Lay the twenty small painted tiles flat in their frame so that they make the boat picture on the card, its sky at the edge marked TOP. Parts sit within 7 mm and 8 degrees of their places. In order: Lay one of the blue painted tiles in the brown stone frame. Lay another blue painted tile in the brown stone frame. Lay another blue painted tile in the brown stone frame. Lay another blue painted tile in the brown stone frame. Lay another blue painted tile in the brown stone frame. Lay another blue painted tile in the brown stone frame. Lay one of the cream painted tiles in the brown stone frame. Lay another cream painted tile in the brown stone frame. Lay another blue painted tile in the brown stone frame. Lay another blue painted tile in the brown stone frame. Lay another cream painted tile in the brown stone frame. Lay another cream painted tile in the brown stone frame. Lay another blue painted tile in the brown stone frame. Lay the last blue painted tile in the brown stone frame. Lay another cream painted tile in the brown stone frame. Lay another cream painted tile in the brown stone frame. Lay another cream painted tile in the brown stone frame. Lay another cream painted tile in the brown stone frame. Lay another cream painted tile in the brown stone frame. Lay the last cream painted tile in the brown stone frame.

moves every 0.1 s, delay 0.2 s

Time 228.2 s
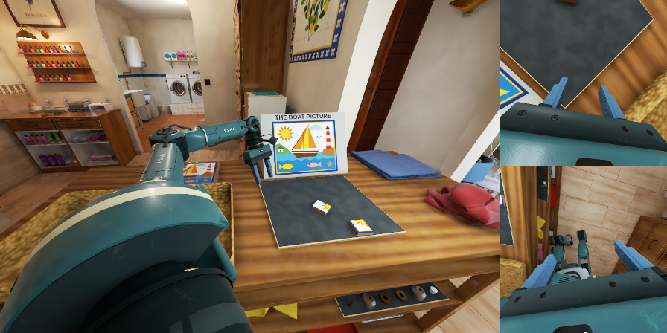C530 R596514227500600499554499416110e576483158 L517595385524590464416500445058e450542353 E557530

L540501477500535500500
L540500477500534500500
L539500477500535500500
L539500478500535500500
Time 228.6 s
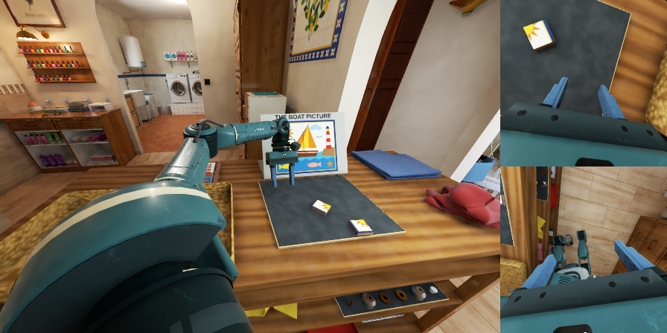C530 R596513227500600499554499416110e576483159 L534594376503590457400500493058e471540356 E557530

L539501479500535500500
L539501479500535500500
L536504481500532500500
L532509483500528500500
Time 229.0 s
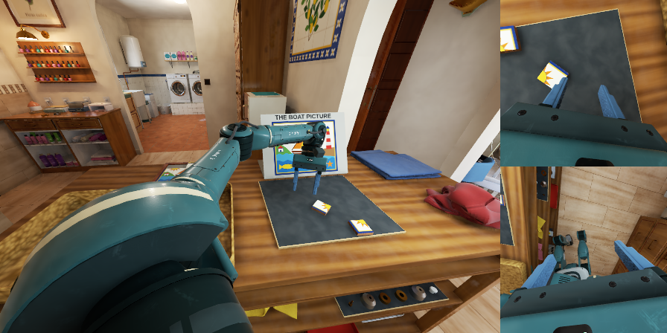C530 R596513227500600499554499416110e576483159 L550594367481590461410500543058e495540352 E557530

L523512488500520500500
L512513494500511500500
L504510499
L501505500
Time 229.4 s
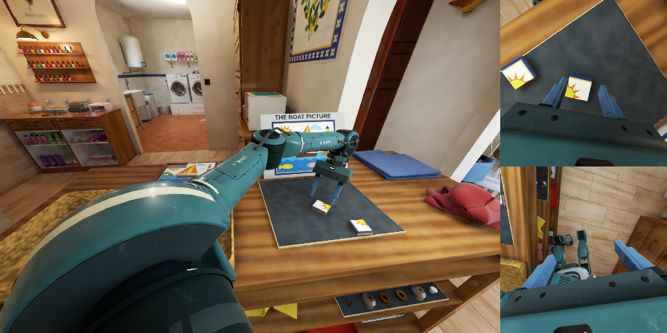C530 R596514227500600499554499416110e576483159 L560598362470590469427499569058e510543346 E557530

L500501500500500500500
hold
hold
hold
hold
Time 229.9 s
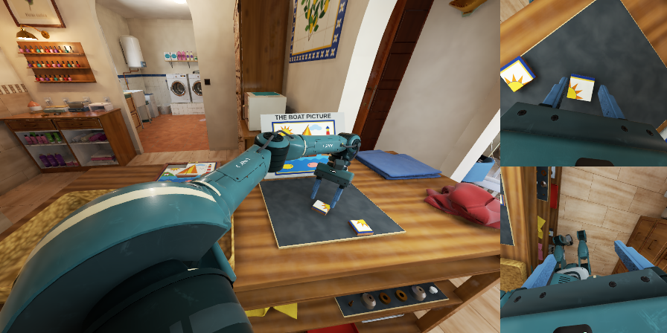C530 R596513227500600499554499416110e576483159 L561600362470590469428499569058e511543345 E557530

hold
L500502500
L501505500
L501509499500499500500
L501511499
L501510500500499500500
L501506500
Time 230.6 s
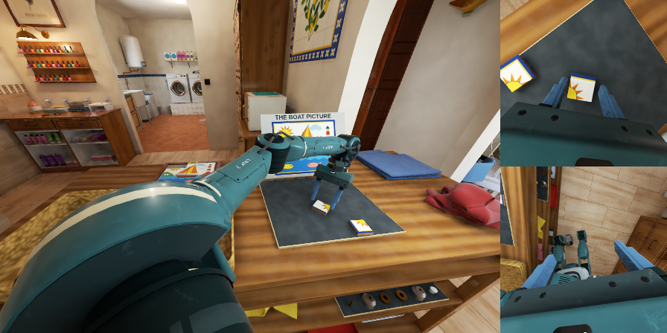C530 R596513227500600499554499416110e576483159 L561602362470590469427499569058e511545345 E557530

L500503500
hold
hold
L500500500500500500487
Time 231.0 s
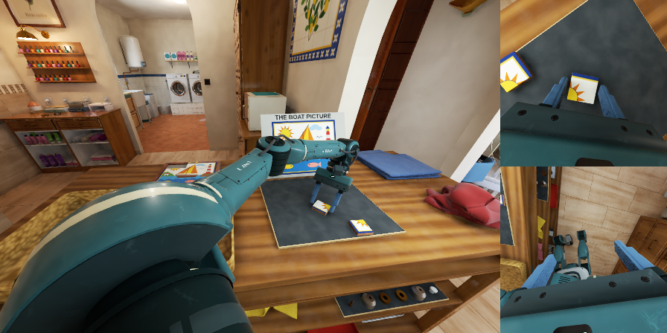C530 R596513227500600499554499416110e576483159 L561604362470590469427499568058e511546345 E557530

hold
hold
hold
hold
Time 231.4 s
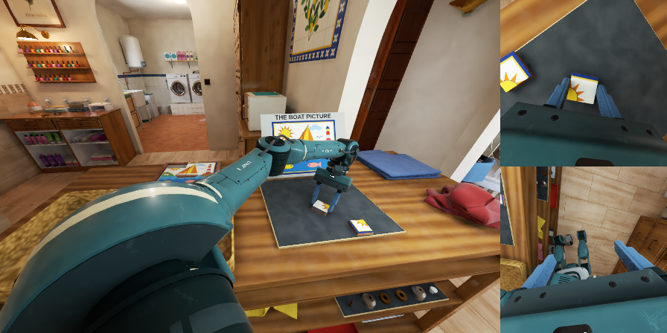C530 R596513227500600499554499416110e576483159 L561604362470590469427499568049e511546345 E557530

L500500500500500500494
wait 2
L500495500
L499488500500499500500
Re499500500 L493478503500495500500e488485507
L485471507500489500500
L474471512500479500500
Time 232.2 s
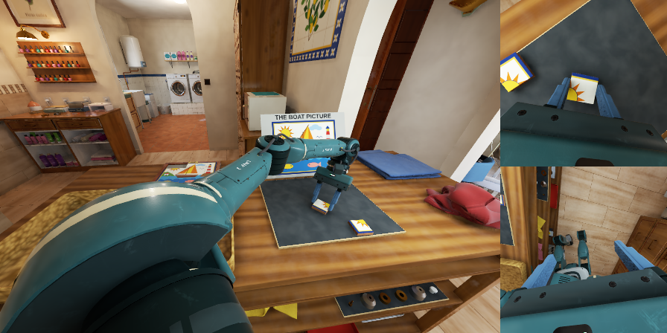C530 R596513227500600499554499416110e576483159 L561601362470590468426499567049e509543346 E557530

L465475517500471500500
L459482520500468500500
L458487520500467500500
L457493520500466500500
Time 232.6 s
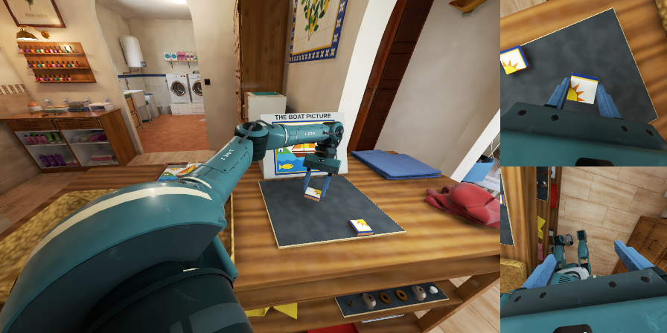C530 R596513227500600499554499416110e576483159 L549590367483590461408499539049e490538354 E557530

L458496521500466500500
L458499522500466500500
L458499522500467500500
L457499523500467500500
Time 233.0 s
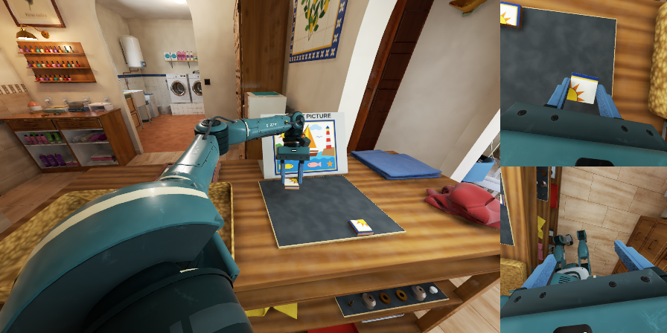C530 R596513227500600499554499416110e576483159 L531588376504590457400500491049e465539356 E557530

L458499523500466499500
L458500523500466500500
L457500523500467500500
L457500524500467500500
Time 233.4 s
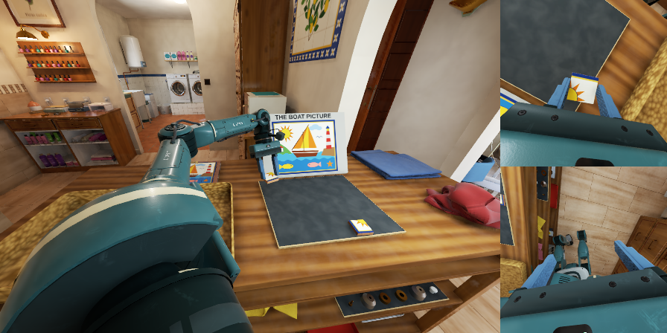C530 R596513227500600499554499416110e576483159 L513588385525590465417501444049e444541351 E557530

L456500524500466500500
L456500525500466500500
L455500525501466500500
L455500525501466500500e475509481
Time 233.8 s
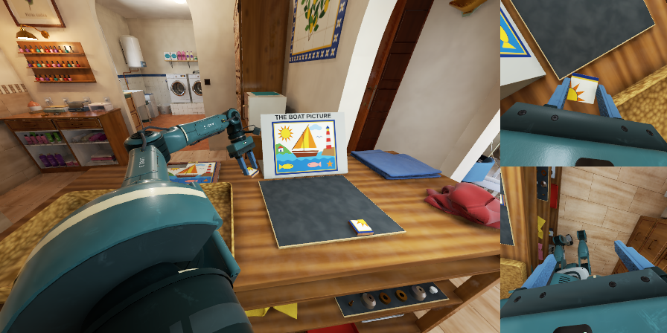C530 R596513227500600499554499416110e576483159 L495588395539590480454501411049e429543344 E557530

L455500525500466500500e479510482
L455500525500467500500
L454500525500467500500
L453500524500466500500
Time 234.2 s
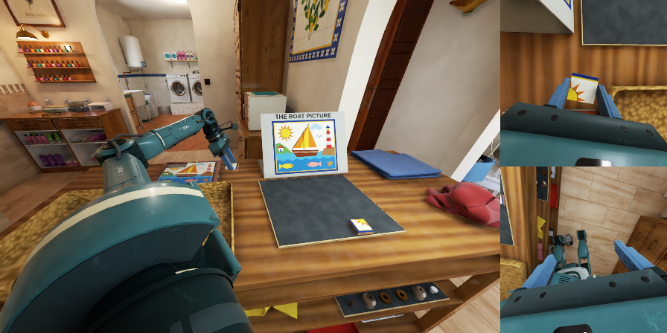C530 R596513227500600499554499416110e576482159 L476587406544590501501501400049e420546337 E557530

L453499524501466500500
L453500524501466500500e491502491
L452500525500466500500e496503496
L452500524500466500500
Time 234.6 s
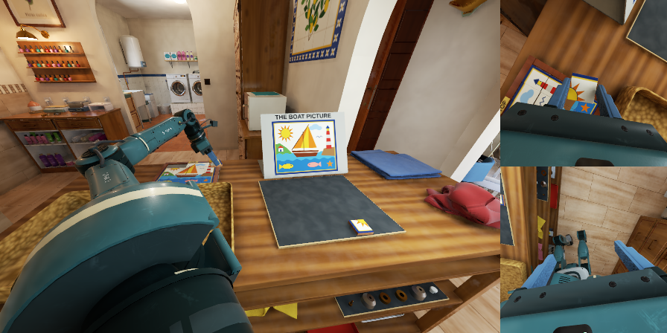C530 R596513227500600499554499416110e576483159 L456588416538590522549501413049e415547332 E557530

L453500523500466500500
L452502523500466500500
L452504523500467500500
L452510523500467500500
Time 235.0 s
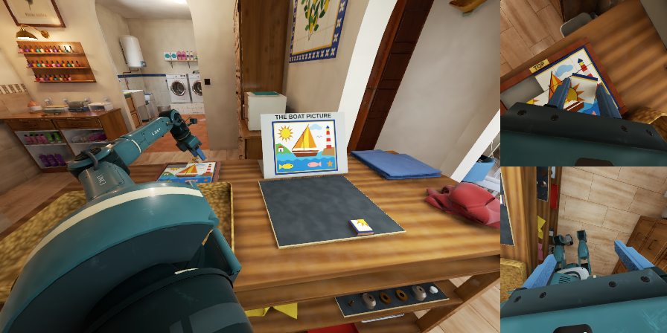C530 R596513227500600499554499416110e576483159 L436588426524590538585500447049e415547332 E557530

L455515521500468500500
L463521517500473500500
L473524513500480501500
L484521508501489501500
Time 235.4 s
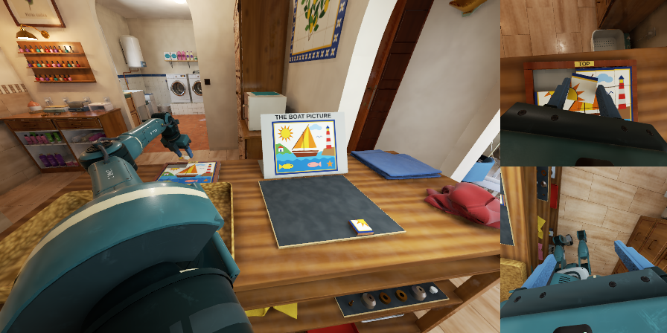C530 R596513227500600499554499416110e576483159 L416592435505590544600499491049e420545337 E557530

L494514503501496501500
L499507500500499500500
hold
hold
